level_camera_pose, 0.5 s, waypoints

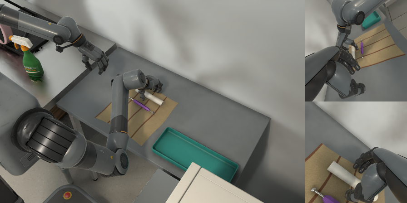R -25 1099 928, 0 100 -1, 58 0 81, 53, tips 17 12 123, 27 82 125, 6 81 125, -16 81 121. L -259 992 976, 1 100 -1, -95 1 30, 33, tips 17 -22 124, 26 -72 125, 6 -72 125, -15 -72 121. Base. Camera 1131, 0 78 62, 100 0 0
R494775482500600499558500581053t500500500i500500500m500500500r500500500 L435748494501600499405501530033t500500500i500500500m500500500r500500500 B500500500

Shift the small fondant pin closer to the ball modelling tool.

R494778482500600500558500581053
